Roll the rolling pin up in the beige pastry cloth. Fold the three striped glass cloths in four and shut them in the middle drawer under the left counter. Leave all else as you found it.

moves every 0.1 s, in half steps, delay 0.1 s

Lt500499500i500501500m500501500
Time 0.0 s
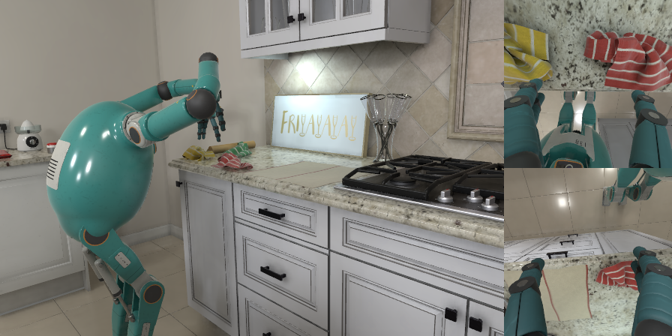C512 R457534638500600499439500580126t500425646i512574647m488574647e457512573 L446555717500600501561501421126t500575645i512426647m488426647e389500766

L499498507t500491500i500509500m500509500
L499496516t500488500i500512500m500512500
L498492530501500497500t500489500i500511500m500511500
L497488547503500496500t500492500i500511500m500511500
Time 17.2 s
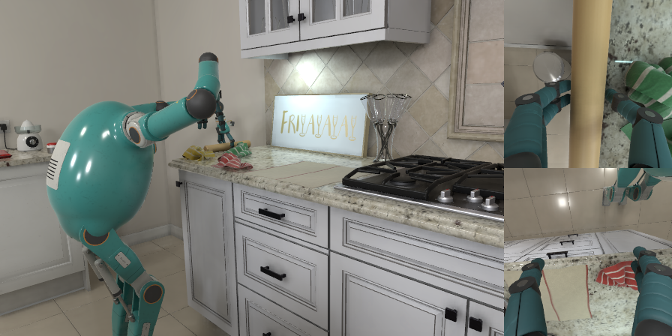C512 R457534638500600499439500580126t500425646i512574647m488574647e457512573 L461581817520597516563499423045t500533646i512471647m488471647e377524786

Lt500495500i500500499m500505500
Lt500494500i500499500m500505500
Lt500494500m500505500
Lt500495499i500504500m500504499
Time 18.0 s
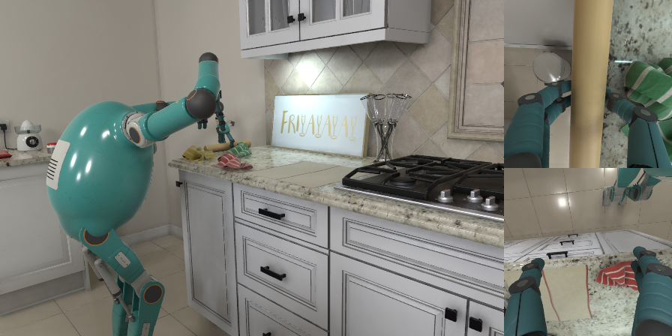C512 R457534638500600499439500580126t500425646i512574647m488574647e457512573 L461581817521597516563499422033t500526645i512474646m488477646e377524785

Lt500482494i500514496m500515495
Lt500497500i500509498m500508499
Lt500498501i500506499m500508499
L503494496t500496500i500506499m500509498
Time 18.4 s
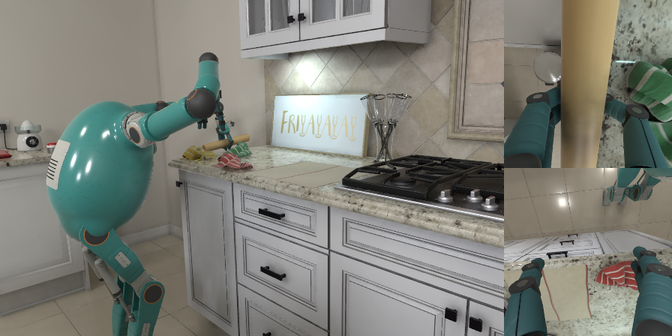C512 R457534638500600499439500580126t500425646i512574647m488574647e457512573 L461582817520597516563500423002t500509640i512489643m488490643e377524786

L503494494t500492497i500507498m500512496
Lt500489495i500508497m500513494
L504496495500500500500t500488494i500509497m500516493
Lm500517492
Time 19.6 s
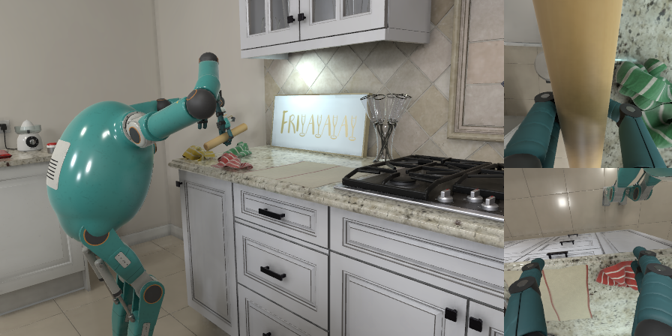C512 R457534638500600499439500580126t500425646i512574647m488574647e456512572 L462574815518597514563500423000t500501640i512496643m488497644e379521783

L495458487496502505500t500486492i500512494m500514493
L496464484497504506500t500485491i500513494
L495468478497510506500m500514493
L494470472497516506500
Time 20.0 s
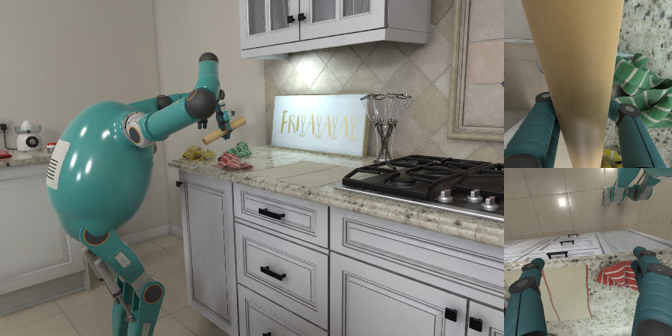C512 R457534638500600499439500580126t500425646i512574647m488574647e457512573 L460566813515598512562500422000t500501640i512497643m488497644e381517781

L494470467497518506500
L494474463497518506500
L494478458496518505500
L493482456496516505500
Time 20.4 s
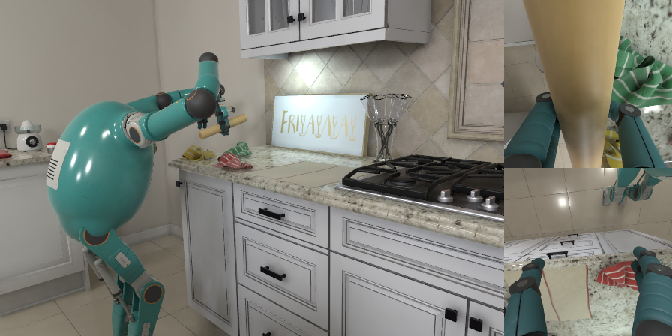C512 R457534638500600499439500580126t500425646i512574647m488574647e457512573 L459560805511599507550500414000t500501640i512497643m488498644e381513781

L496488466497512504500t500485491m500514494
L495492478499508503500
L498494488
Li500513493m500514493
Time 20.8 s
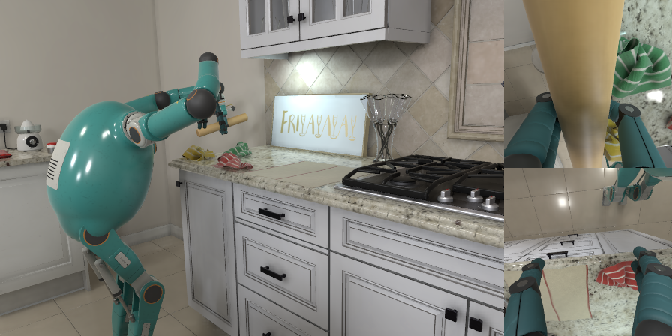C512 R457534638500600499439500580126t500425646i512574647m488574647e457512573 L458558798510599505543500410000t500501640i512497643m488498645e379512781

Lt500484490
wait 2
Li500514493
L498500501
L496502502
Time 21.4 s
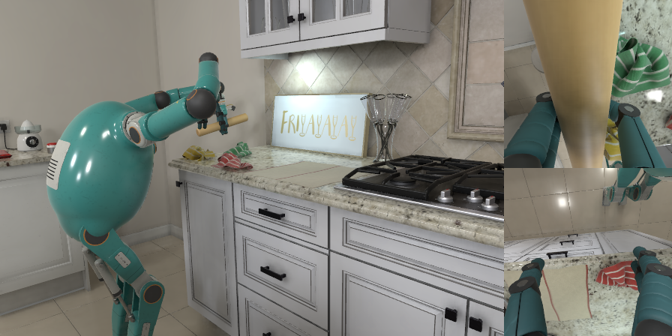C512 R457534638500600499439500580126t500425646i512574647m488574647e457512573 L458557798510599505543500410000t500500640i512497643m488498645e379512781

hold
hold
hold
L500498496500502500500
L498498492498506501500
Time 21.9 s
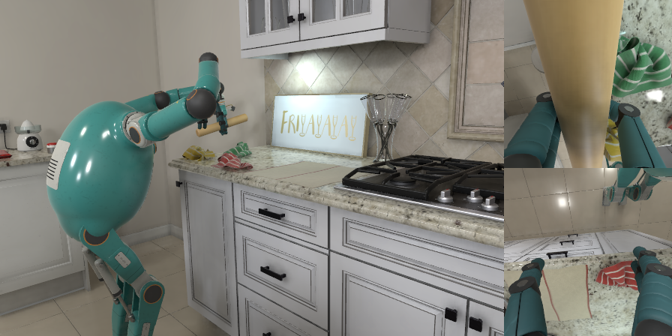C512 R457534638500600499439500580126t500425646i512574647m488574647e457512573 L458558798510599505543500410000t500500640i512497643m488498645e379512782

L496496488499508503500
L496496484501510502500
L497496477501514502500
L497496472499516503500
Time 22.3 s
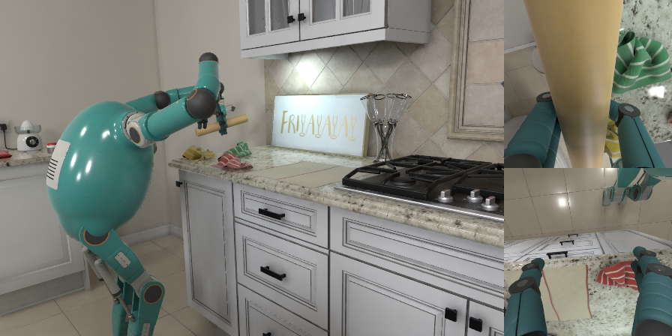C512 R457534638500600499439500580126t500425646i512574647m488574647e457512573 L457558796509600504538500407000t500500640i512497643m488498645e378512782

L495494469499518503500
L495494464499522503500
L494494463499524503500
L496496462499524503500
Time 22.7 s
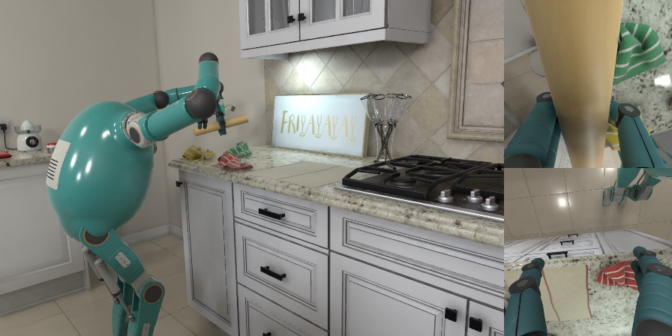C512 R457534638500600499439500580126t500425646i512574647m488574647e457512573 L456557789508600503524501403000t500500640i512497643m488498645e377511783

L496496462500522504500
L495496460498522505500
L495496460497524504500
L495498460499524503500e501492497
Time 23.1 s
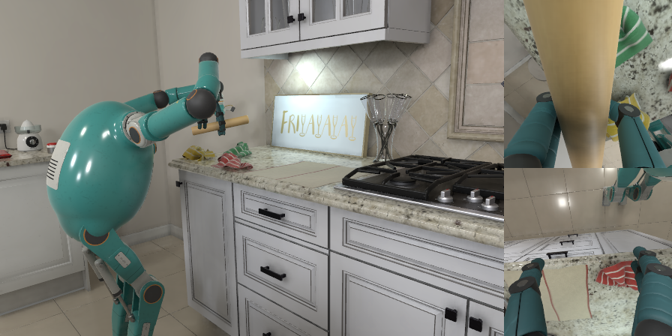C512 R457534638500600499439500580126t500425646i512574647m488574647e457512573 L455557781505600501507501400000t500500640i512497643m488498645e378511782

L496498462499524503500t500484490m500513494e502488495
L496496462500524504500e505494493
L496496459500524504500
L496502459500524504500
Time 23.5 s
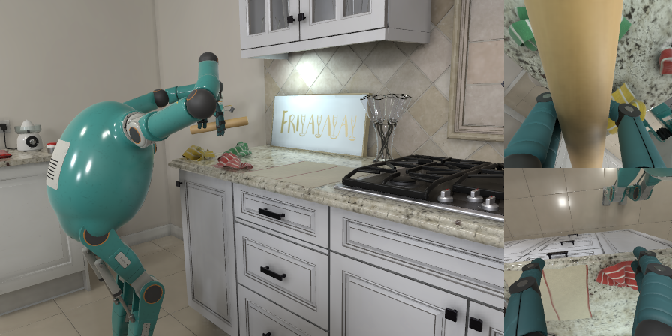C512 R457534638500600500439500580126t500425646i512574647m488574647e457512573 L454556772503600500488500401000t500500640i512497643m488498645e378509782

L497498461501522502500m500514493
L496500459501522502500
L496500459501524502500
L498502458501524502500
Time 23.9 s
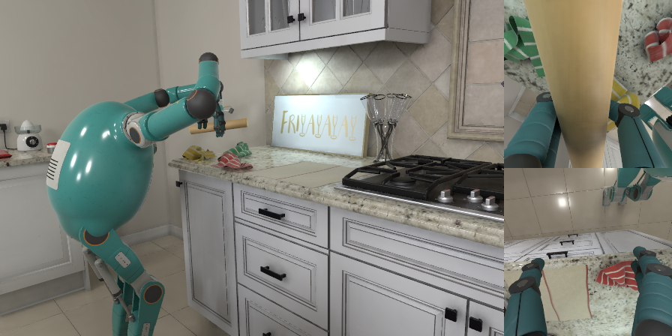C512 R457534638500600499439500580126t500425646i512574647m488574647e457512573 L453557763501600500471500404000t500500640i512497643m488498645e380509780

L498502458502524504500
L498504458502524504500
L496504459501522502500
L496506459501522502500
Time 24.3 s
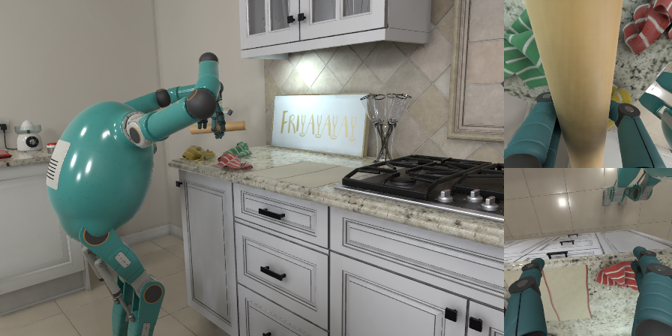C512 R457534638500600499439500580126t500425646i512574647m488574647e457512573 L453558754499600502454501411000t500500640i512497643m488498645e382509778

L498506458502524504500t500483489
L498506458502524504500
L498508458501522502500
L499508460501522502500
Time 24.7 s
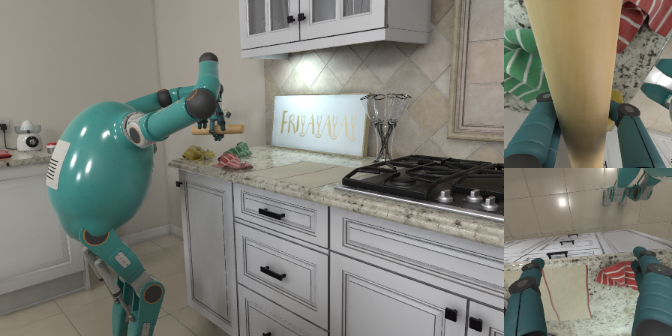C512 R457534638500600499439500580126t500425646i512574647m488574647e457512573 L452560745497600503439501421000t500500640i512497643m488498645e386510775

L499508464501520502500
L498506467501518502500
L498504474501514502500
L498504479501512502500
